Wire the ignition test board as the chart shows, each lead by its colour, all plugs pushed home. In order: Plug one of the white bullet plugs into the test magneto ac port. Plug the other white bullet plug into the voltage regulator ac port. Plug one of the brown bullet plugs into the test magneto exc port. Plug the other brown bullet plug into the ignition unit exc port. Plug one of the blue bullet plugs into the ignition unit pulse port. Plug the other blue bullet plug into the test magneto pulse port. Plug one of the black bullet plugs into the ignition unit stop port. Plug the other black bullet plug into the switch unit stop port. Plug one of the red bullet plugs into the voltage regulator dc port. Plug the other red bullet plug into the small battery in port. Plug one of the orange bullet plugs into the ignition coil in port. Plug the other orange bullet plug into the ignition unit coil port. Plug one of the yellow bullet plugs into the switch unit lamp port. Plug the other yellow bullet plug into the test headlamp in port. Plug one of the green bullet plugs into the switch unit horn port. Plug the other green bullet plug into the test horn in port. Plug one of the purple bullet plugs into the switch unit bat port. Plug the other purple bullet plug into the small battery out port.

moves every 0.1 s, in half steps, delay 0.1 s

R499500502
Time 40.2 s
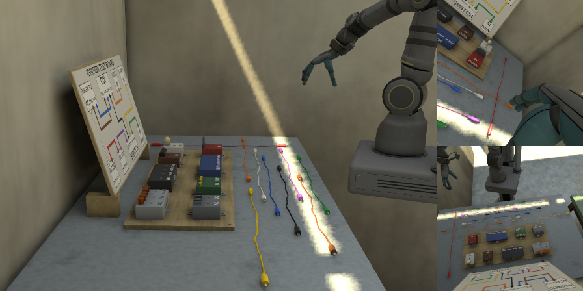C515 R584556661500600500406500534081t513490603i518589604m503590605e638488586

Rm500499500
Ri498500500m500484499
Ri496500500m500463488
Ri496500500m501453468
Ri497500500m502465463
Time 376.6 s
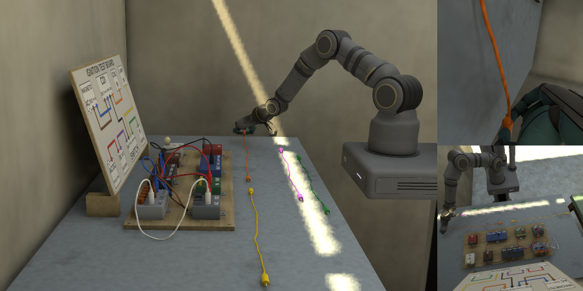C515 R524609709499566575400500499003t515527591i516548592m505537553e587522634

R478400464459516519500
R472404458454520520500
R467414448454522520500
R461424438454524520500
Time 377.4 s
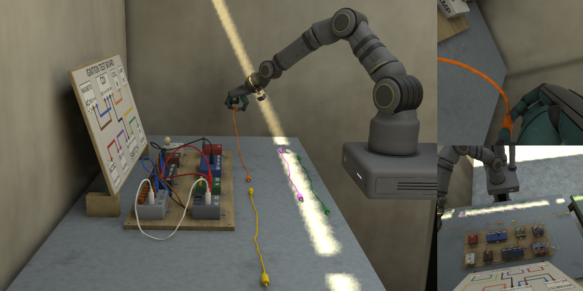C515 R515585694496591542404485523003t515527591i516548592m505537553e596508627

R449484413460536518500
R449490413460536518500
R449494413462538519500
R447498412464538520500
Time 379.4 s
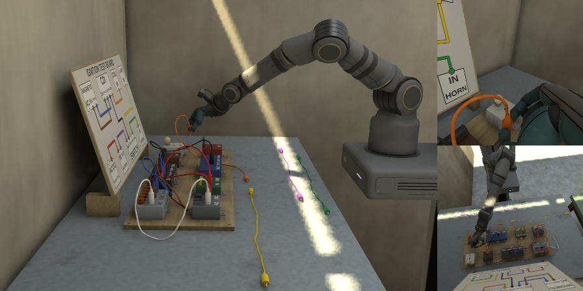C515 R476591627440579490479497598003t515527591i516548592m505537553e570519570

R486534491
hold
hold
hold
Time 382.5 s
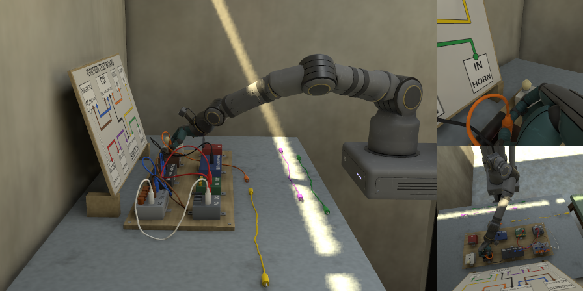C515 R463602621435575490483499599003t515527591i516548592m505537553e563538566

R499504502
R499504502
hold
hold
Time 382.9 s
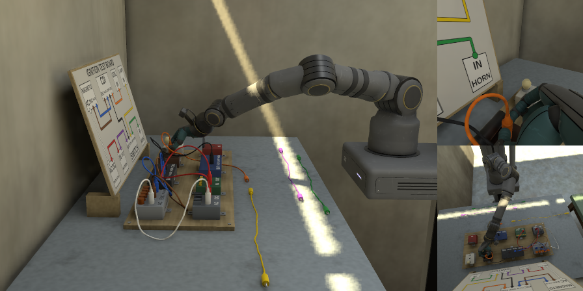C515 R463603621435575490483499599003t515527591i516548592m505537553e563538566

hold
hold
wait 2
Rt502518489i504482488
Rt502521487i504480486
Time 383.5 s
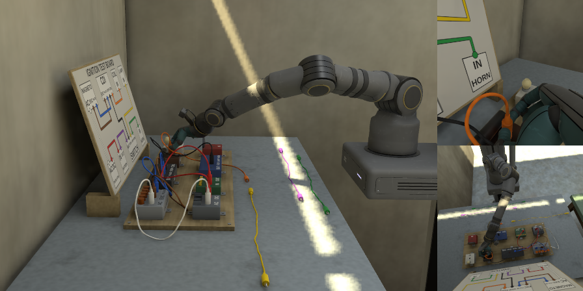C515 R463603621435575490483499599003t515527591i516548592m505537553e563538566

R500502500
R500504500i505480485
R500508500
R500510500
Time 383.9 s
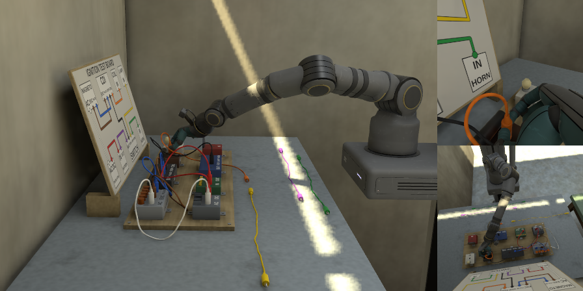C515 R463603621435575490483498599003t515527591i516548592m505537553e563539566

R500512500
R501512498
hold
Rt502522486i505479485
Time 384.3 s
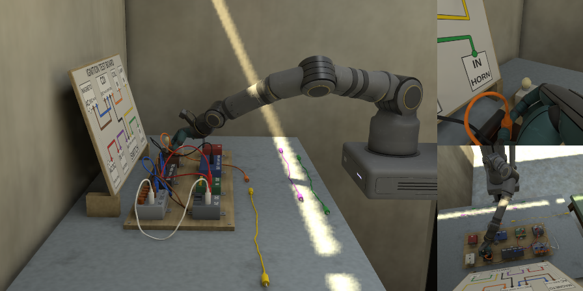C515 R463604621435575490483498599003t516527591i515548592m505537553e563539566

R498508499
hold
hold
hold
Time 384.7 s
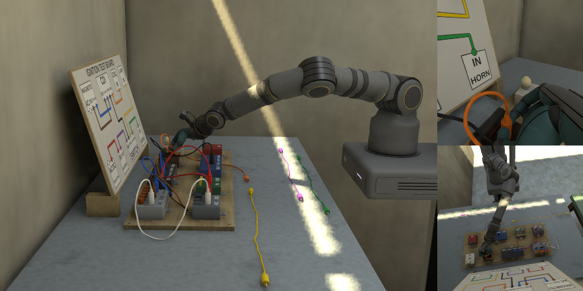C515 R463604621435575490484498599003t516527591i515548592m505537553e563539566

hold
hold
hold
hold
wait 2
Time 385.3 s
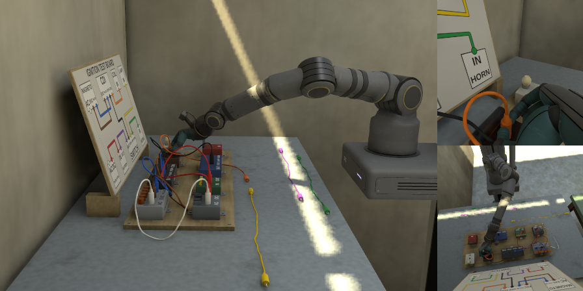C515 R463605621435575490484498599003t516527591i515548593m505537553e562540566

hold
hold
hold
R498502499
R498504499
R498506499
R498508499
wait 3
R498506499
R498502499
R498498499
R498494499
R498492499
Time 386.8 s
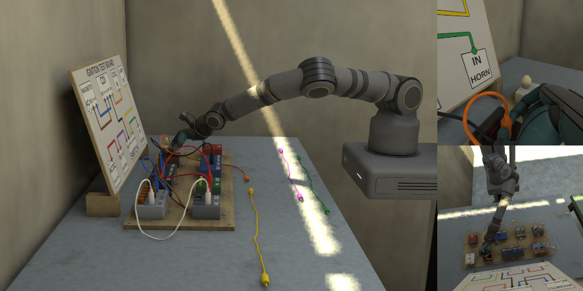C515 R463605621435575490484498599003t516527591i515548593m505537553e562540566

hold
R498490499t502523485i505478483
hold
R500492500
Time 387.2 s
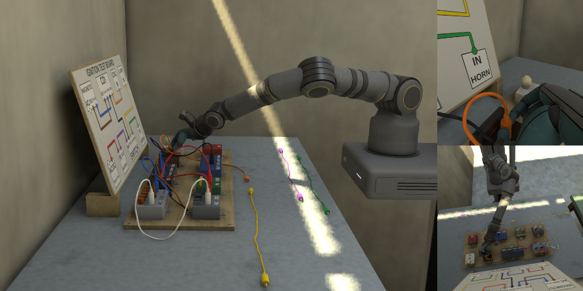C515 R463605621435575490484499599003t516527592i515548593m505537553e563539566

hold
hold
hold
hold
hold
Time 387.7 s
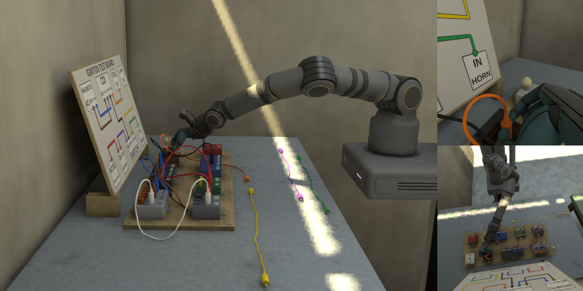C515 R463604621435575490483498599003t515527592i515548593m505537553e563539566

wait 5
R500504500
R500508500
R500510500
R500512500
R500512500
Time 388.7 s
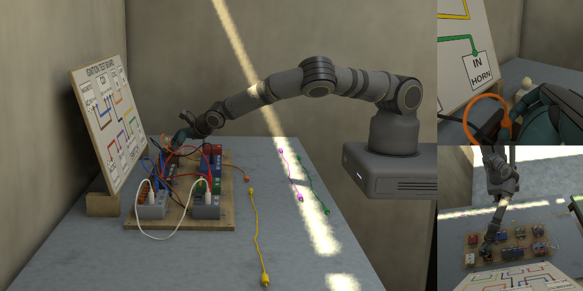C515 R463604621434575490483498599003t515527591i516548593m505537553e563539566

hold
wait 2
R499506502t502521486i504480484m500500501
R499502502500500500500t500512493i502490492m500499504
R499498502t499501498i499502497m500500505
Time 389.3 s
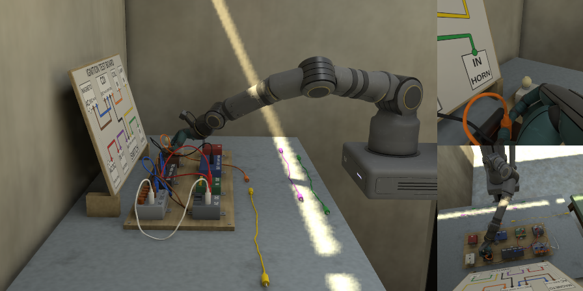C515 R463604621434575490483498599003t516527591i516548593m505537553e563540566

R499496502501500498500t499497500i499507499m500499507
R501492503505492489500t499496500i499507499m500500503
R501488503509484475500i499506500m500500502
R498486503511478464500i500502500m500500502
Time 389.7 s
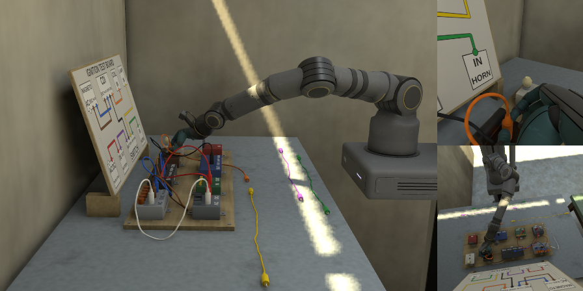C515 R463604621435576490483498598007t515525591i515553591m505536559e563539566

R498486503511474457500m500500503
R499482502513472454500i500499500
R499482502513472454500
R499480502513472454500t500501500
